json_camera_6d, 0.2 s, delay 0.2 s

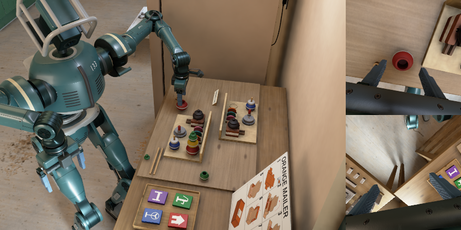R -326 185 1067, 2 76 65, 68 -49 55, 110. L 42 -81 1647, 2 76 65, -22 63 -74, 72. Base. Camera 1088, -2 -76 -65
{"right": {"position": [-0.326, 0.185, 1.067], "rotation": [-0.736, -0.428, 0.524, 0.676, -0.488, 0.552], "gripper": 0.110}, "left": {"position": [0.042, -0.081, 1.647], "rotation": [0.975, 0.126, -0.181, -0.220, 0.634, -0.741], "gripper": 0.072}, "base": [0.000, 0.000, 0.000]}

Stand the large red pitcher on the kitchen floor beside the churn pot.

{"right": {"position": [-0.326, 0.185, 1.067], "rotation": [-0.736, -0.428, 0.524, 0.676, -0.488, 0.552], "gripper": 0.110}, "left": {"position": [0.042, -0.061, 1.667], "rotation": [0.975, 0.127, -0.180, -0.219, 0.634, -0.741], "gripper": 0.072}, "base": [0.000, 0.000, 0.000]}
